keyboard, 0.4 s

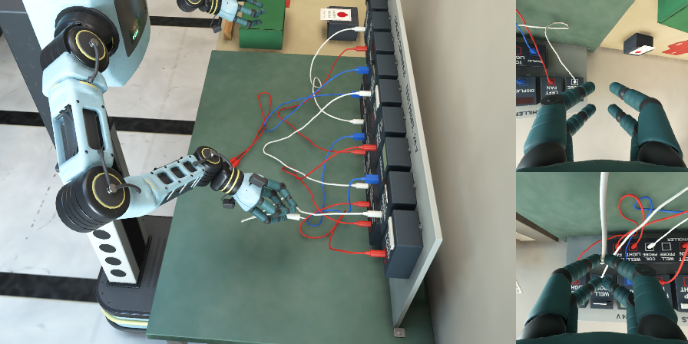R 61 947 686, 83 53 -15, 17 1 99, 2, tips 18 -8 131, 19 10 131, -19 6 130, -19 -6 130. L -4 884 1392, 89 38 25, -27 -1 96, 18, tips 18 18 131, 19 -17 131, -19 -17 131, -19 17 131. Base. Camera 1112, 0 76 65, 100 0 0

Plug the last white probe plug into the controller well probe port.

R> d2 f6 w100 q2 x2
